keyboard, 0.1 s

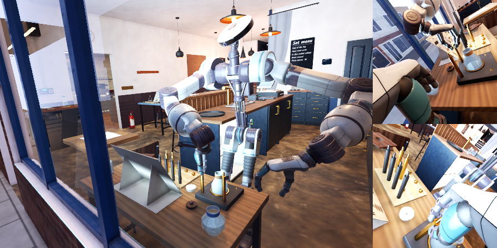R 53 459 934, 0 100 4, 18 -4 98, 5, tips 21 43 153, 34 71 154, 8 68 154. L 313 446 708, -26 96 5, 95 27 -19, 68, tips 21 -14 153, 34 -102 155, 9 -102 154. Base. Camera 1338, -1 22 98, 100 6 0

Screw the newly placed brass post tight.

R> e13 x5 thumb 0 2 -1 middle 0 -2 -1
